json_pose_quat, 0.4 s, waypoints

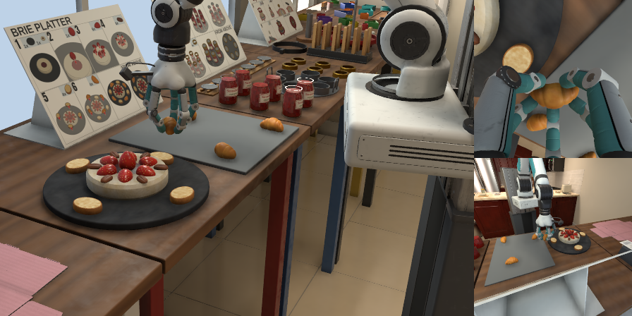R 543 -96 943, 1 0 -100, -47 -88 0, 37, tips 0 -29 146, 26 -9 146, 18 25 146, -12 17 146, -28 -9 147. Camera 211 1123 1413, 13 -91 -40, -99 -16 4
{"arm": {"position": [0.543, -0.096, 0.943], "rotation": [0.001, 0.970, -0.245, 0.004], "gripper": 0.037, "thumb": [0.000, -0.029, 0.146], "index": [0.026, -0.009, 0.146], "middle": [0.018, 0.025, 0.146], "ring": [-0.012, 0.017, 0.146], "little": [-0.028, -0.009, 0.147]}}

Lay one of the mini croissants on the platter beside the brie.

{"arm": {"position": [0.484, 0.005, 0.943], "rotation": [-0.001, 0.973, -0.231, -0.001], "gripper": 0.022, "thumb": [0.000, -0.025, 0.145], "index": [0.022, -0.008, 0.145], "middle": [0.015, 0.021, 0.145], "ring": [-0.010, 0.014, 0.144], "little": [-0.022, -0.007, 0.145]}}
